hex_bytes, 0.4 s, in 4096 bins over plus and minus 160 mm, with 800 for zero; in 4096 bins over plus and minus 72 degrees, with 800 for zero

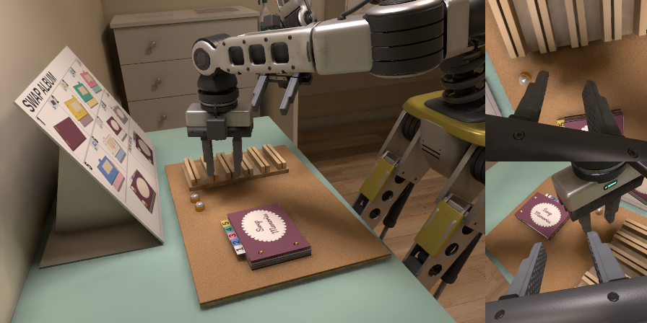R 39 238 693, -36 57 -74, -90 0 44, 48. L -52 336 636, -1 100 0, 99 1 -12, 40. Base. Camera 404, -2 45 89, 100 5 0

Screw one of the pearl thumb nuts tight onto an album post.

7FE8047FD8008008009037556B27FC800800800A27800800800
